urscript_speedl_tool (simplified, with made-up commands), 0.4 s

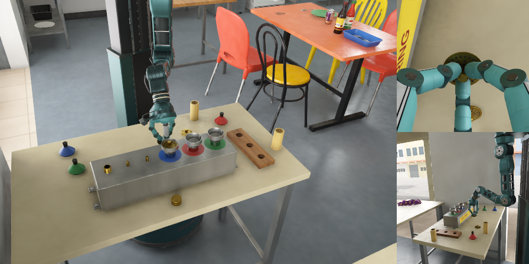R -108 766 1001, 0 100 0, -32 0 95, 7, tips 0 -11 152, 10 6 152, -11 6 152. Base. Camera 831, 2 59 81, 100 -3 0

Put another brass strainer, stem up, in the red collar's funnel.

speedl(in_tool([-0.045, -0.063, -0.190, 0.01, 0.01, -0.48]), a=5)
rq_move(255)
set_thumb([0.000, 0.000, 0.000])
set_index([0.000, 0.000, 0.000])
set_middle([0.000, 0.000, 0.000])
set_base([0.000, 0.000, 0.000])
